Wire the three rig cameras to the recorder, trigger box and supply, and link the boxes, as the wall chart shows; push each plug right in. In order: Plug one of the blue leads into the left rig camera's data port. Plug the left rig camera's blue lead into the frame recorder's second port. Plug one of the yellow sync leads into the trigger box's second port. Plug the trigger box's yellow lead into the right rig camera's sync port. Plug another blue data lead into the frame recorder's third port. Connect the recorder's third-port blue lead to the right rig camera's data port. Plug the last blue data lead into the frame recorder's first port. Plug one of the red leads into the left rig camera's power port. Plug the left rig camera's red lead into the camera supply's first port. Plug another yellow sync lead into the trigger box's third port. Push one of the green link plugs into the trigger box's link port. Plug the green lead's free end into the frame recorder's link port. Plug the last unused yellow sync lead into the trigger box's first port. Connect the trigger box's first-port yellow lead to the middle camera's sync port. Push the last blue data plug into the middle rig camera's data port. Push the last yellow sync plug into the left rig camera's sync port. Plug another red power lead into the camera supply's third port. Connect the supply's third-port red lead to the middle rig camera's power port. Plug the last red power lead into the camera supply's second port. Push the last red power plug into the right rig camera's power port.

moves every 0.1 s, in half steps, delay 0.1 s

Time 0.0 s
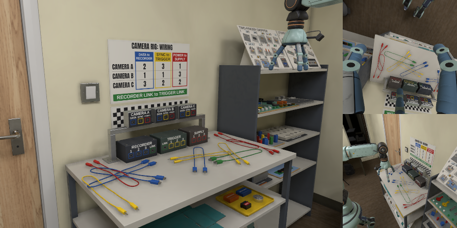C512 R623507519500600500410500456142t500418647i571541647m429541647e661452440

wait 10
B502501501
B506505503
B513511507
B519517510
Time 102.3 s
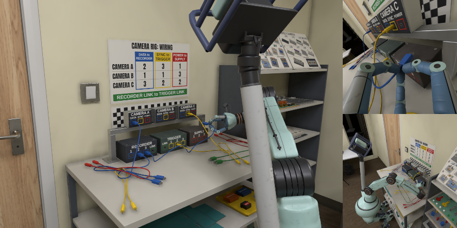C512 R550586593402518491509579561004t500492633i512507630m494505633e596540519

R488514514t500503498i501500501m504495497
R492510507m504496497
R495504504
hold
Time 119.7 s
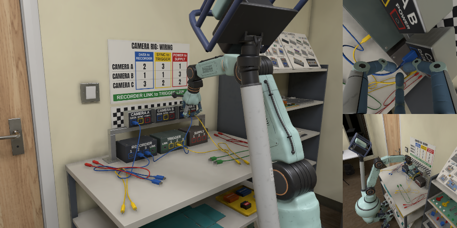C512 R521570578488591540545469584016t500483633i514508632m486508632e572509476

R507472492
R503482495
R501494498
Rt500501500
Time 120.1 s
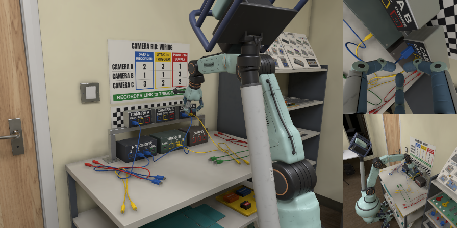C512 R522565577488591540545469584019t500482632i514509632m485508633e573508475

hold
R501500498
R509496489
R516494477501496498500
R516496461497486494500
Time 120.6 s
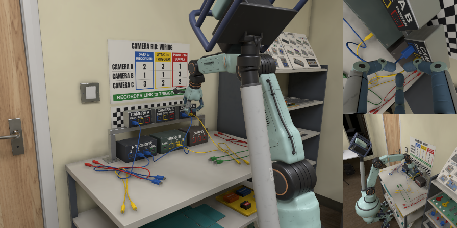C512 R523565576488591540545469584018t500483632i514509633m485508633e574507474

R510502450493474489500
R495510444491460483500
R481518443489448480500
R474522444488442477500
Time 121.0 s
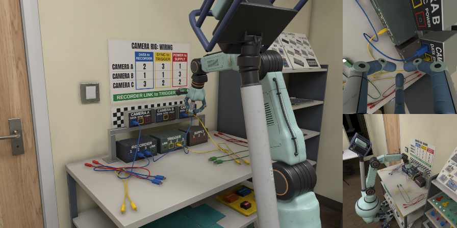C512 R525565565488593535526469591018t500483632i514509633m485508633e577504468

R473524443487440479500
R473524443486438480500
R474522444485440482500
R473522446487440483500
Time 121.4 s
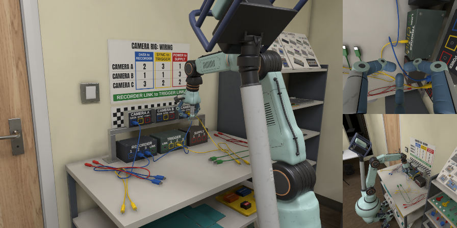C512 R519570552491597521478477595018t500483632i514509633m485508633e575505468

R473524446486438485500
R473522446485440487500
R473522446485440487500
R473522443484438488500
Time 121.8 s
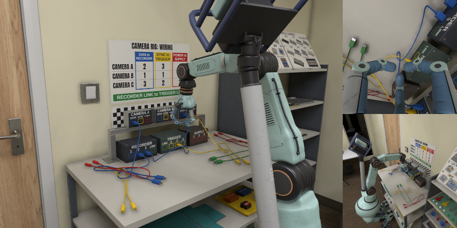C512 R513575540496600508436491576018t500483632i514509633m485508633e573506469

R474522444484438491500
R475522447484438491500
R474522444482438492500
R472522445481438494500
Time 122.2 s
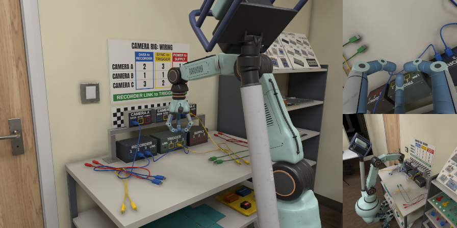C512 R508580527503600496408504539018t500483632i514509633m485508633e569507470

R473522446481438494500
R474522444481438494500
R473522446480440495500
R472522445479440497500
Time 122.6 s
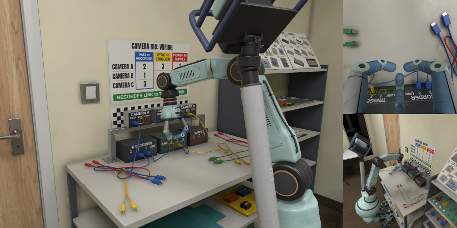C512 R503584516511598487401511497018t500483632i514509633m485508633e563510471

R472524445479440497500
R474524444478440499500
R473524446476442498500
R473524446475442500500
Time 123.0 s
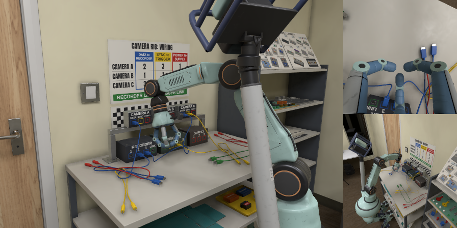C512 R496590502523595478416508446018t500483632i514509633m485508633e556513472

R473524446473442499500
R474524444473440499500
R472524445472442500500
R473526443469444501500
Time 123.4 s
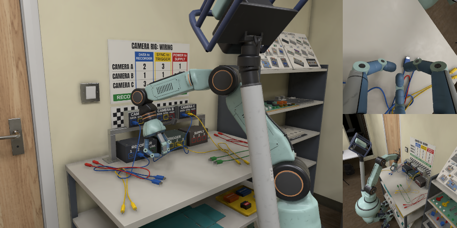C512 R491595490535590474448495415018t500483632i514509633m485508633e547518472

R475526447470446499500
R480530459477458501500
R485534471484470500500
R493530484491484500500
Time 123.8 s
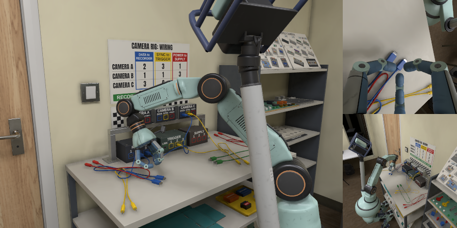C512 R486600479545584472481478404018t500483632i514509633m485508633e537525470

R498522495496494500500
R500510500
hold
hold
